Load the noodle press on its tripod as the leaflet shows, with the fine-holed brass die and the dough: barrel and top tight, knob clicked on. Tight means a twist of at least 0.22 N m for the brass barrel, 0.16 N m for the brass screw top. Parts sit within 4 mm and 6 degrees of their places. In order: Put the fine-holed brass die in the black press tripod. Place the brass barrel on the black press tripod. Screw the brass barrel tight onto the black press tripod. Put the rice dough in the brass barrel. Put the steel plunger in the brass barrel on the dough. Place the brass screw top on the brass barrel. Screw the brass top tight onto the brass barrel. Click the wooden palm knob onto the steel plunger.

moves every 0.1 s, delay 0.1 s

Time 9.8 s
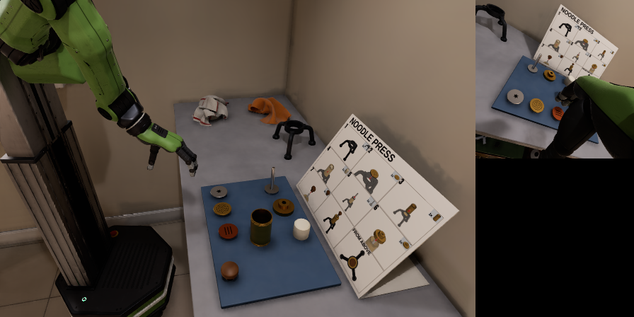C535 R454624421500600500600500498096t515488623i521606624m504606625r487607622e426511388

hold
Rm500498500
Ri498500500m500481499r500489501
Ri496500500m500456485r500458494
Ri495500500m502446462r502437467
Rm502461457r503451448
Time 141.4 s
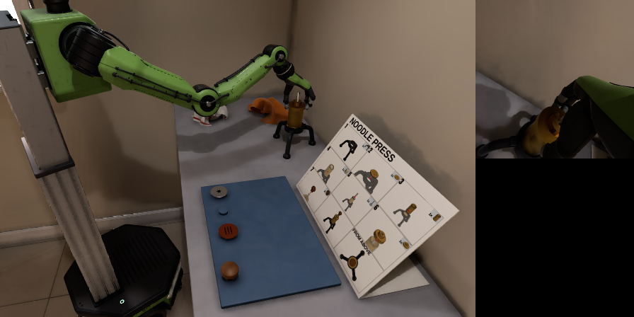C535 R554626523500600502599500514059t513510624i521582626m504584625r488578622e470604483

R500499496510514500500t507524497
R500500496510514500500
R499500496510514499500
R499500496510513499500
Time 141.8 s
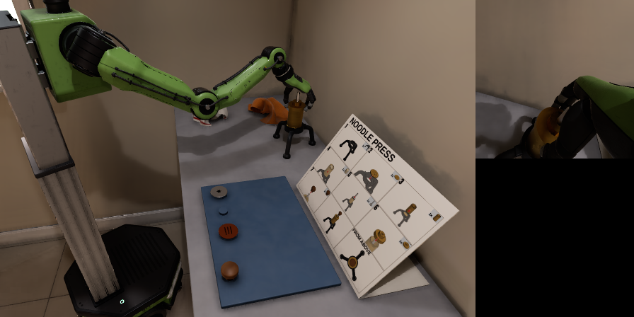C535 R554626522501599516600500494058t513510624i521582625m505584625r488578622e469606481

R499500496506509499500t508524497m499491499r500496499
R499499496
Rt511524497
hold
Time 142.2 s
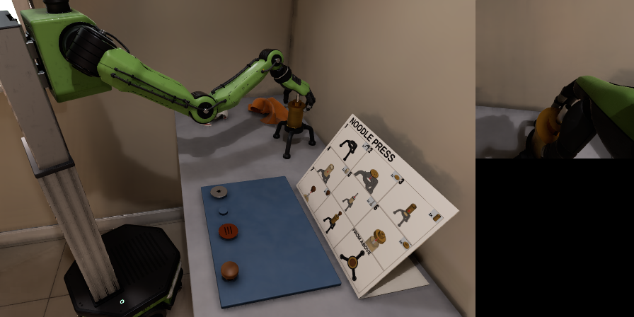C535 R554626523505597525599500483058t511510624i522582625m505584625r487578622e468609479

Rt508517498i498491499m499493499r500498500
Rt500505500i499498500m500498500r500499500
R499498496t498499500i500501500m500501500r500501500
Rt498498500i500502500m500502500r500502500
R499497497t498497500i500503500m500503500r500504500
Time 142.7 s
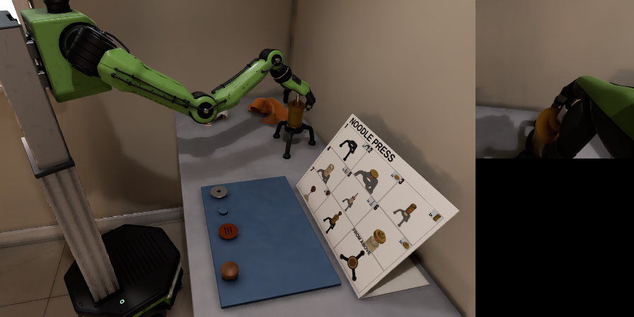C535 R554626522504597525599500483061t513508624i522583626m505585625r487579622e468609479

R500497498t499496500i500505500m500504500r500506500
R500494499t501490500i499513500m500511500r500516500
R500485500499499500500t502491500i499511500m500508500
R500473501498497501500t503494500i499506500
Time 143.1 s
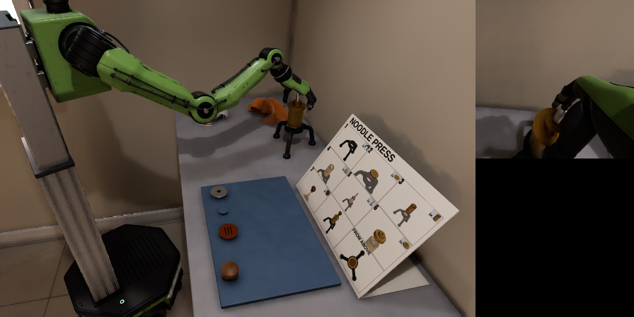C535 R554624522505597525598500482074t512503625i522591626m504592625r487587622e469608479

R500466502494492501500t502499500r501503500
R500465502491487500500i500499500
R500469502489484500500
R500474502489484500500
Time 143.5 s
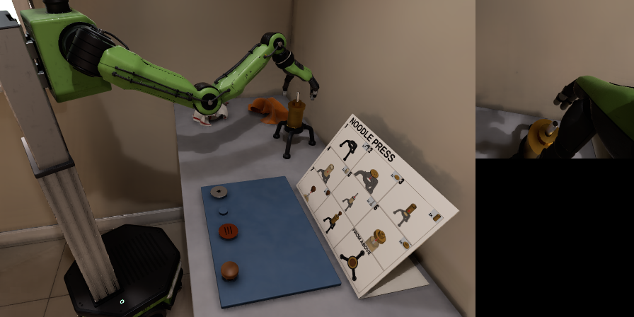C535 R554612522502598517600499493084t514497625i521597626m504596625r488597622e472601482

R500477502489484500500
R500481501490485500500
R500489501494490500500
hold
